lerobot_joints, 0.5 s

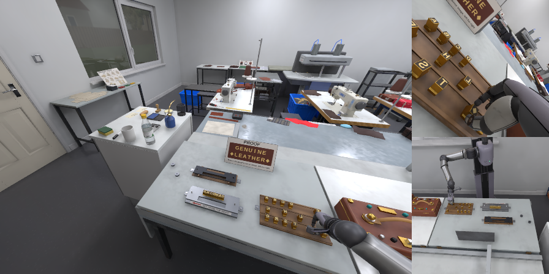R joints 103 99 52 107 -133 -40 56, 414 -443 35, 0 0 -100, 92 -40 0, 11, tips 13 22 104, 13 55 106, 5 37 62, -9 34 55. Torso joints 813. Base. Camera 139 -3 674, 82 0 -57, 0 -100 0
{"j1.pos": 103.1, "j2.pos": 98.7, "j3.pos": 51.6, "j4.pos": 107.5, "j5.pos": -133.4, "j6.pos": -39.8, "j7.pos": 56.1, "grip.pos": 13, "thumb_x.pos": 12.8, "thumb_y.pos": 22.5, "thumb_z.pos": 104.5, "index_x.pos": 13.0, "index_y.pos": 54.6, "index_z.pos": 105.7, "middle_x.pos": 5.1, "middle_y.pos": 36.6, "middle_z.pos": 61.9, "ring_x.pos": -8.6, "ring_y.pos": 33.6, "ring_z.pos": 55.4, "t1.pos": 813.2, "forward.pos": 0.0, "left.pos": 0.0, "turn_left.pos": 0.0}

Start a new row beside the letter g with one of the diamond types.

{"j1.pos": 102.9, "j2.pos": 98.4, "j3.pos": 51.2, "j4.pos": 107.2, "j5.pos": -133.7, "j6.pos": -39.3, "j7.pos": 56.6, "grip.pos": 0, "thumb_x.pos": 13.3, "thumb_y.pos": 29.7, "thumb_z.pos": 103.2, "index_x.pos": 13.8, "index_y.pos": 44.8, "index_z.pos": 103.7, "middle_x.pos": 5.1, "middle_y.pos": 37.0, "middle_z.pos": 61.8, "ring_x.pos": -8.6, "ring_y.pos": 33.7, "ring_z.pos": 54.7, "t1.pos": 813.2, "forward.pos": 0.1, "left.pos": 0.0, "turn_left.pos": 0.0}
